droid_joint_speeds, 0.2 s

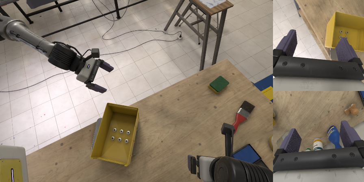R joints 64 24 -42 91 59 -114 169, 595 -164 253, 13 8 -99, 84 -54 7, 94. L joints 102 82 -111 139 61 -38 -148, 427 269 241, 60 -46 -66, -61 -79 1, 94. Torso joints 435. Camera 430 -65 724, 16 42 -89, 89 -44 -5

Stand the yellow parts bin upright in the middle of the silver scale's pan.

[0.00, 0.00, 0.00, 0.00, 0.00, 0.00, 0.00, 0.00, 0.02, 0.03, 0.02, -0.02, 0.10, -0.01, -0.10, 0.00, 0.000]
